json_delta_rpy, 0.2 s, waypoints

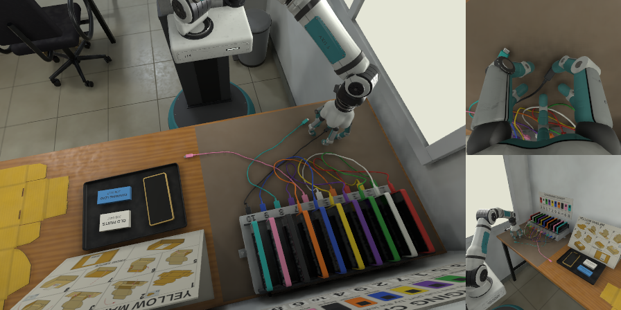R 578 391 840, 6 -8 -100, 96 28 3, 59, tips 0 -38 147, 36 -13 145, 22 30 147, -22 30 147, -37 -12 147. Base. Camera 921 6 1599, -39 5 -92, 18 98 -2

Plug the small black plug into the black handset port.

{"arm": {"position": {"x": 0.7, "y": -1.3, "z": -5.2}, "rotation": {"roll": 0.8, "pitch": 0.7, "yaw": 0.6}, "grip": 0.31, "thumb": {"thumb_x": 0.0, "thumb_y": 5.1, "thumb_z": 0.0}, "index": {"index_x": 2.0, "index_y": 0.2, "index_z": 1.0}, "middle": {"middle_x": -3.9, "middle_y": -4.9, "middle_z": 0.0}, "ring": {"ring_x": 3.0, "ring_y": -5.0, "ring_z": 0.0}, "little": {"little_x": 5.1, "little_y": 1.5, "little_z": 0.0}}, "base": {"forward": 0.1, "left": 0.0, "turn_left": 0.0}}
